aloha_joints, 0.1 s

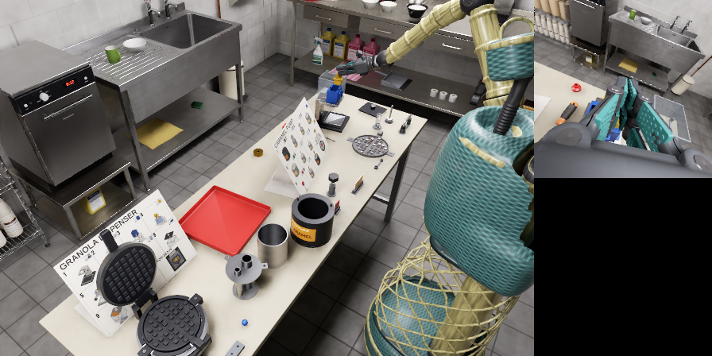R joints 143 16 -2 103 -58 30 27, 925 -270 1128, 83 37 -42, 40 -92 -1, 2. Torso joints 648. Base. Camera -279 1267 2077, 57 -49 -66, -66 -75 -1
[2.496, 0.272, -0.028, 1.805, -1.013, 0.522, 0.478, 0.02, 0.648, 0.000, 0.000, 0.000]

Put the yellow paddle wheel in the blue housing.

[2.490, 0.262, -0.032, 1.811, -0.980, 0.548, 0.452, 0.00, 0.648, 0.000, 0.000, 0.000]
